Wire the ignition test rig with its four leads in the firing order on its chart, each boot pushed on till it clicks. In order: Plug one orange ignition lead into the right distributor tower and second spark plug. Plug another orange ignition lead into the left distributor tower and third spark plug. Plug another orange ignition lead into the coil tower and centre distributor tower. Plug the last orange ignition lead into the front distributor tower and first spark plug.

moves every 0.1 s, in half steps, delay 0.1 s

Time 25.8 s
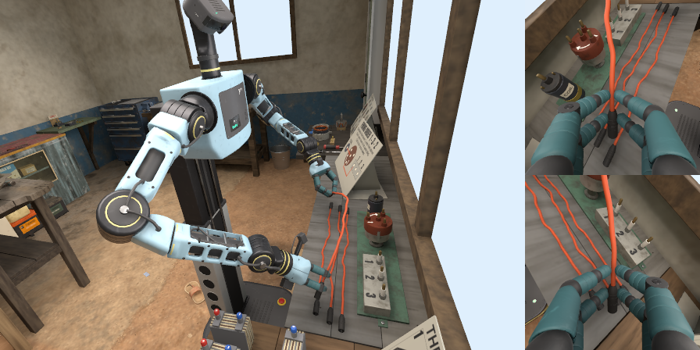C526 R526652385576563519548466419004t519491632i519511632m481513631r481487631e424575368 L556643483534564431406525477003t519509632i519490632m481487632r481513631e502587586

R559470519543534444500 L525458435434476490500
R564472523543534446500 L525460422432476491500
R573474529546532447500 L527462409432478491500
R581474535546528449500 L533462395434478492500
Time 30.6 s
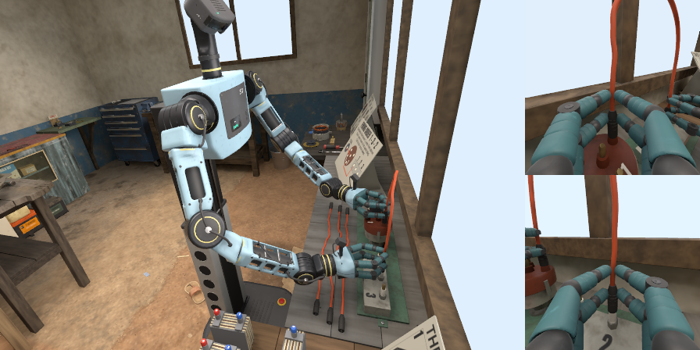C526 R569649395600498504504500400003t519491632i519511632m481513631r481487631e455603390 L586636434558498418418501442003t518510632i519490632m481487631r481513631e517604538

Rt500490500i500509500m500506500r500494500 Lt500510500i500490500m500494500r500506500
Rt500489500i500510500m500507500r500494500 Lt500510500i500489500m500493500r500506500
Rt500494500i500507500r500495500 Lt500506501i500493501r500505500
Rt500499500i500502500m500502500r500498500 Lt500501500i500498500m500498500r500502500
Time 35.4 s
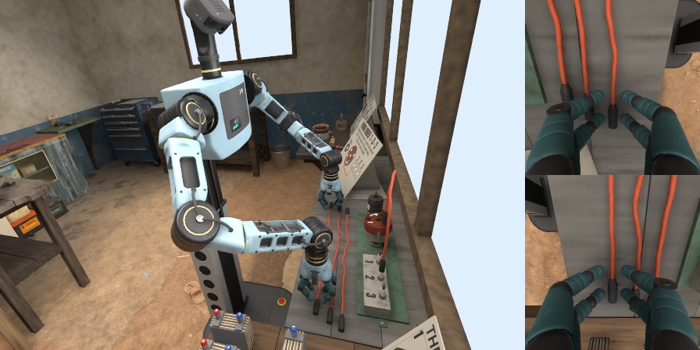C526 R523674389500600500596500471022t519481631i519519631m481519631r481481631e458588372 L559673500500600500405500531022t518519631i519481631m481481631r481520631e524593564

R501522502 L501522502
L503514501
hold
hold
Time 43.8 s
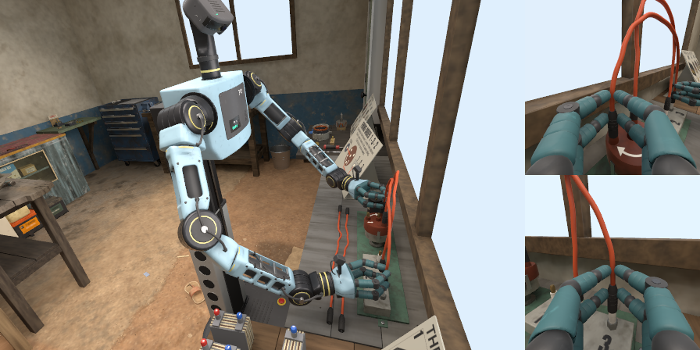C526 R564649379600497504504499400003t518491632i519510632m481513631r481487631e455598383 L591636448549499413413503451003t518509632i519490632m481488631r481513631e526597549

hold
Rt500519489i500471483m500473485r500526486 Lt500480489i500528483m500527485r500473485
Rt500508494i500485491m500485492r500514493 Lt500492495i500515492m500515493r500485493
Rt500495499i500502498m500500499r500499499 Lt500505499i500498499m500499499r500500499
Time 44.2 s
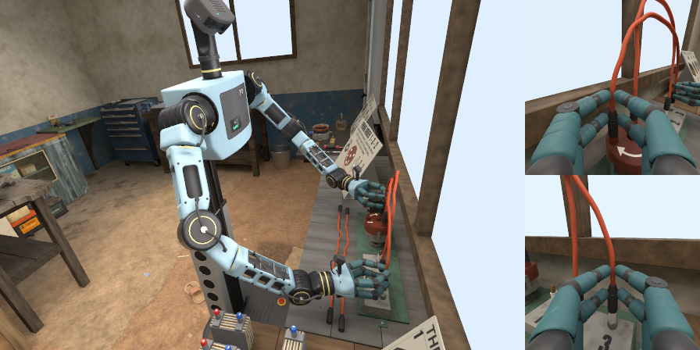C526 R564649379600498504504499400003t518491632i519510632m481513631r481487631e454598383 L591636448549499413413503451003t518509632i519490631m481488631r481513631e526597550

Rt500491500i500509499m500506500r500494500 Lt500510499i500491500m500493500r500506500
Rt500490500i500511500m500507500r500493500 Lt500510500i500489500m500493500r500506500
Rt500493501i500509501m500506500 Li500491500m500493500r500505500
Ri500504500m500503500r500497500 Lt500502500i500496500m500497500r500502500
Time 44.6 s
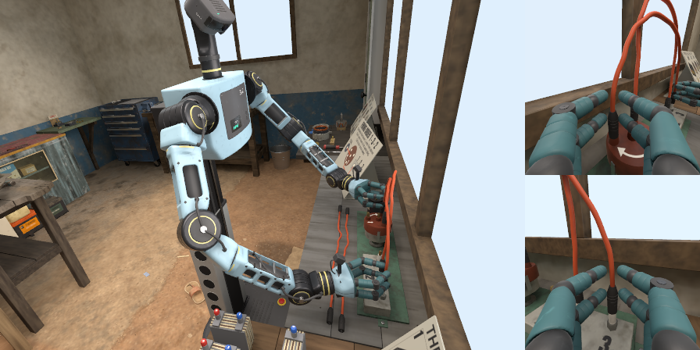C526 R563649379600497504504499400020t518482631i519518631m481518631r481482631e454598382 L591636448549499413413503451020t518518631i519482631m481482631r481518631e526597550

Rt500500501m500501500r500500501
Rt500501500i500499500m500499500r500501500 Li500501500m500501500
hold
R501502502 L503504503r500499500
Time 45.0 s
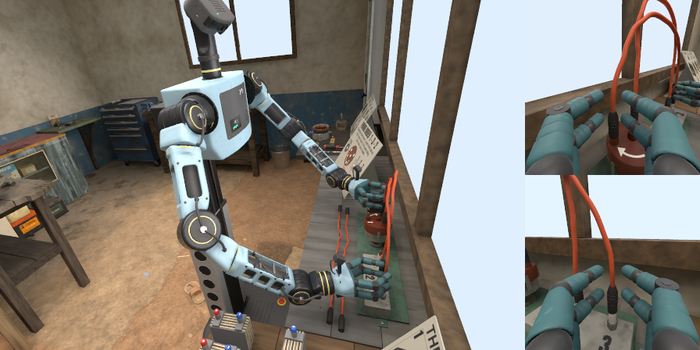C526 R564649379600497504504499400022t518481632i519519631m481520631r481481631e454598383 L591636448549499413413503451023t518519631i519481631m481480631r481520631e526597550

R498502501 L501504504
R490500501 L497502509
R480498502498500501500 L492500520503500501500
R465494503494498506500 L481498532509500501500
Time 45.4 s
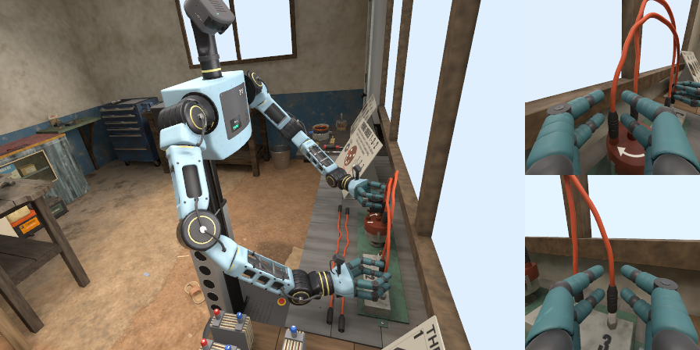C526 R563649379600497504504499400021t518481631i519519631m481519631r481481631e453598382 L590636449549499413413503451022t518519631i519481631m481481631r481519631e526597551

R449490504485494513500 L468496544518502503500
R439486505478490522500 L458496552531504505500
R434484509469486533500 L452498558544504507500
R436486510463482542500 L448502559554508510500
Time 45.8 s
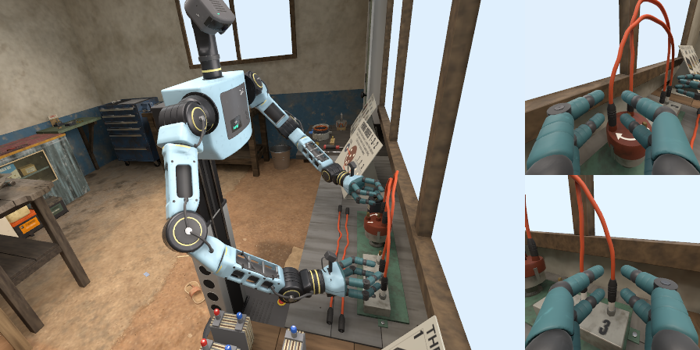C526 R555647379600506506507492401021t518481631i519519631m481519631r481481631e442593376 L585635455548509413412507452022t518519631i519481631m481481631r481519631e522595563

R441486513459478547500 L448508559560510510500
R448490515457474550500 L454514559563512511500e473478553
R455492517458470552500 L460520557565514512500e490474541
R459496518458468552500 L466524557565516512500
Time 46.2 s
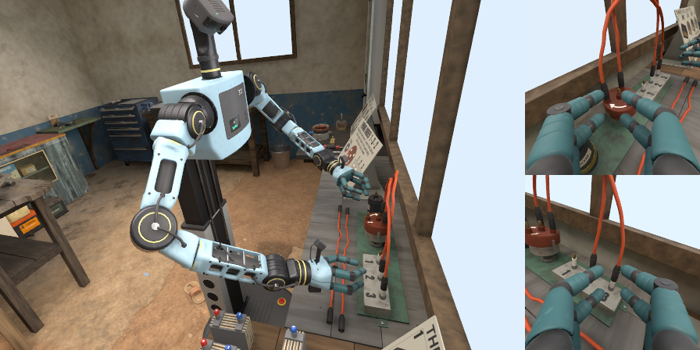C526 R545646381594532513522474406021t518481631i519519631m481519631r481481631e432583370 L576636464543539419410517460022t518519631i519481631m481481631r481519631e518590574

R465500514461468553500 L470526556563518513500
R468504511461468555500e501438464 L474530555563520513500
R471506507462468557500e515442463 L478532554561522514500
R475510506464468556500e527450466 L481536552562524516500
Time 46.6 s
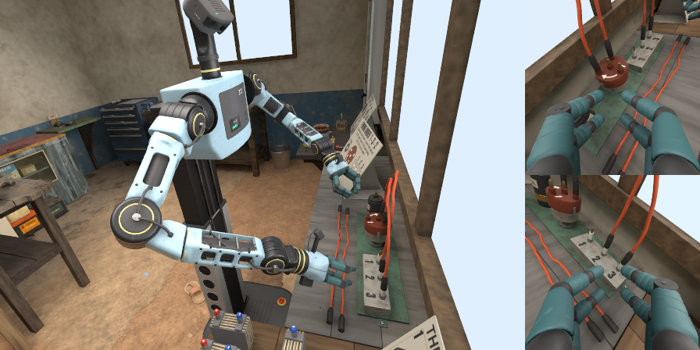C526 R538646382578561518546465418021t518481631i519519631m481519631r481481631e431576366 L570640473533567433406523476022t518519631i519481631m481481631r481519631e522584578

R478514505466466557500e536468474 L486538553560524516500
R482520504468466557500e541488484 L489540550560526516500
R484524503469466559500 L492542547558528517500
R488530502469464559500 L495546544558530517500
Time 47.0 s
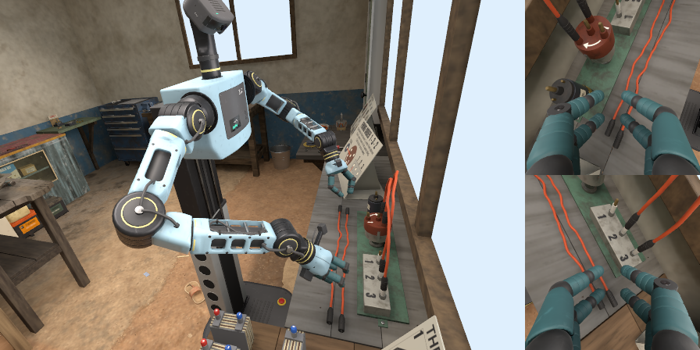C526 R533649382553583516569468435021t518481631i519519631m481519631r481481631e438575364 L567646482520587455402520495022t518519631i519481631m481481631r481519631e527582575

R492534501471464558500 L499548540556532517500
R496540499472464557500 L501552535554532516500
R498548501474466555500 L504558530549532515500
R500552500478470547500 L506560525542528514500
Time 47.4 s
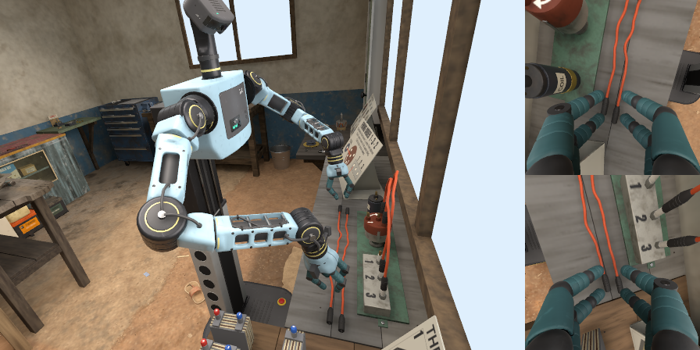C526 R530654382522597509588484455021t518481631i519519631m481519631r481481631e450582367 L566653489507598480402510517022t518519631i519481631m481481631r481519631e532583567

R503556501481476538500 L505560522535524510500
R503550501488484527500 L506554517525516506500
R503542501492490515500 L504544511516510503500
R501530502 L502532508
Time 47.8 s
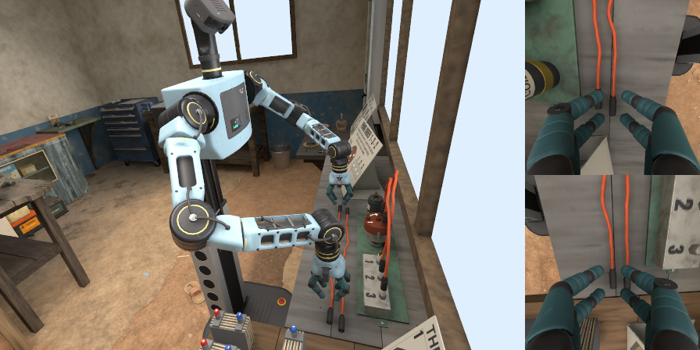C526 R530662382502600502595499468021t518481631i519519631m481519631r481481631e459586371 L566662492500600498405501530022t518519631i519481631m481481631r481519631e534585560

R500518500497498503500 L501520504503502501500
hold
hold
R505504503
